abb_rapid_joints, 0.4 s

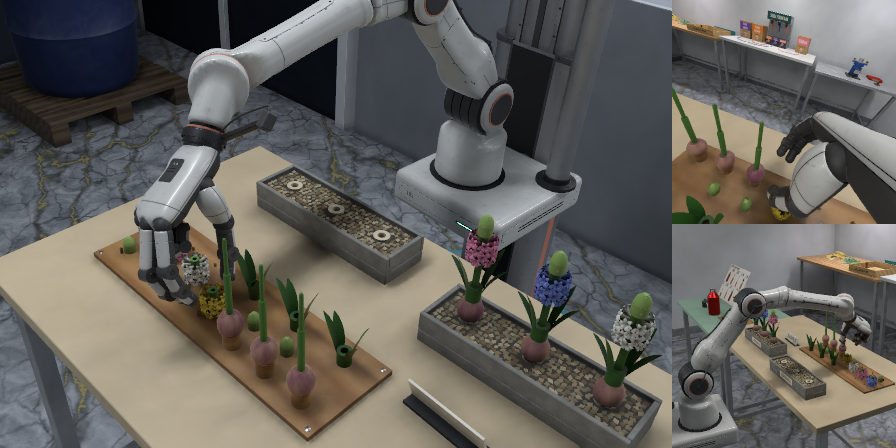R joints 0 34 70 17 50 -27, 822 121 104, -3 37 -93, 100 7 0, 52, tips 21 30 176, 33 104 178, 9 103 178, -14 57 94, -30 55 85. Torso joints 339. Base. Camera 1207 818 764, -55 -60 -58, -75 66 3
MoveAbsJ [0.3,33.9,70.0,17.2,49.6,-26.6], vmax, fine, tool0;
g_MoveTo 52.3;
Set_thumb [21.5,29.6,176.4];
Set_index [33.3,103.5,177.6];
Set_middle [8.9,102.9,177.5];
Set_ring [-14.0,57.3,94.2];
Set_little [-30.4,55.3,85.0];
Set_torso [339.5];
Set_base [0.0,0.0,0.0];

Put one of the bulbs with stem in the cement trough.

MoveAbsJ [-1.7,33.3,70.5,15.9,48.7,-23.7], vmax, fine, tool0;
Set_thumb [20.7,29.7,176.2];
Set_ring [-14.1,57.7,94.1];
Set_little [-30.0,55.3,85.4];
Set_base [0.2,0.0,0.0];
